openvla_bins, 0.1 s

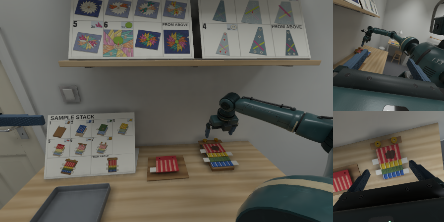R 264 115 653, 7 72 69, 99 -11 2, 110. L -256 41 211, 98 -1 20, 19 36 -91, 110. Base. Camera 535, 0 -92 -39

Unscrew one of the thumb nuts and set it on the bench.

129 130 136 128 127 129 255 128 128 128 128 128 128 255 128 128 128
